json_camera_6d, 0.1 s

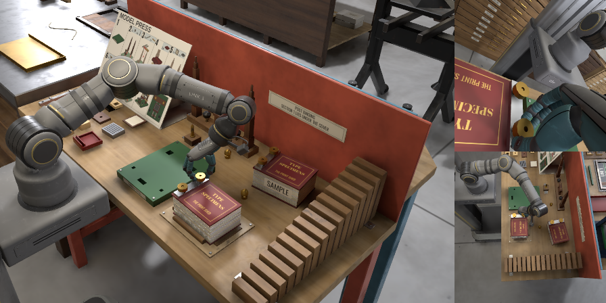R -71 65 1215, -3 80 60, -99 8 -15, 20, tips 13 22 104, 18 56 105, 4 55 105. Base. Camera 1765, 3 -80 -60
{"arm": {"position": [-0.071, 0.065, 1.215], "rotation": [0.166, 0.595, -0.787, -0.986, 0.079, -0.149], "gripper": 0.020, "thumb": [0.013, 0.022, 0.104], "index": [0.018, 0.056, 0.105], "middle": [0.004, 0.055, 0.105]}, "base": [0.000, 0.000, 0.000]}

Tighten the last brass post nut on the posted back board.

{"arm": {"position": [-0.072, 0.065, 1.215], "rotation": [0.269, 0.583, -0.767, -0.963, 0.140, -0.230], "gripper": 0.006, "thumb": [0.012, 0.022, 0.104], "index": [0.018, 0.055, 0.105], "middle": [0.004, 0.054, 0.105]}, "base": [0.000, 0.000, 0.000]}
